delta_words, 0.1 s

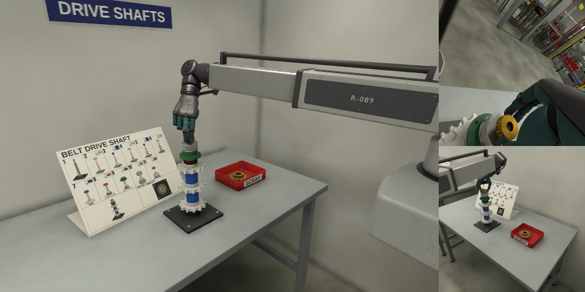R -102 255 834, -11 99 -1, -3 -1 -100, 29, tips 16 27 121, 24 70 123, 6 71 123, -8 31 75, -17 31 66. Base. Camera 560, 0 33 94, 100 1 0

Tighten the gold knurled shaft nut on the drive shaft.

R right 1 near 1 cw 15 close 15t501514496i499493499m500492498r500499496l501500496 B500500500
